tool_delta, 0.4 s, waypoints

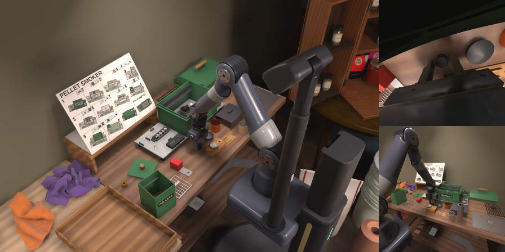R 30 1259 1276, 0 100 1, 61 0 79, 42. Base. Camera 1278, -1 66 75, 100 1 0

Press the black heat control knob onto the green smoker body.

R500499502500500500500 B500500500
